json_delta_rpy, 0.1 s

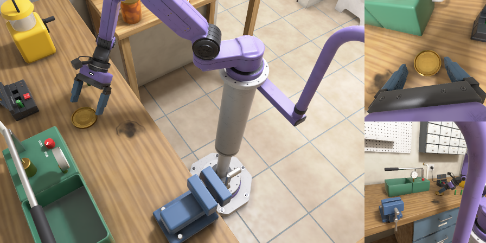R 497 -181 48, 62 33 -71, 47 -88 0, 94. Camera 572 535 910, -29 -47 -83, -85 53 -1

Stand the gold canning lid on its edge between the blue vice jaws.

{}
